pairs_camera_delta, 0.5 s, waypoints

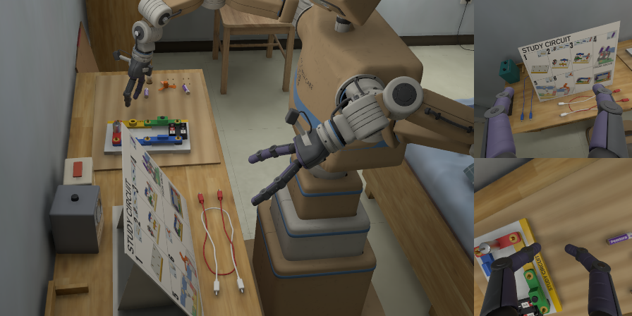R -328 -185 1769, -29 77 56, 28 -50 82, 39, tips 0 -28 146, 0 27 146. L 38 38 1094, -84 48 26, -2 -50 86, 126, tips 0 75 146, 0 -74 147. Base. Camera 1016, 5 -79 -60

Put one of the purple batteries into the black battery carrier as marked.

R: position x=+16 y=-36 z=+74 rotation rx=+6.1 ry=+37.5 rz=+27.3 grip=+1 thumb thumb_x=+0 thumb_y=+0 thumb_z=+0 index index_x=+0 index_y=-1 index_z=+0 | L: position x=+0 y=+0 z=+0 rotation rx=-0.1 ry=+0.0 rz=+0.0
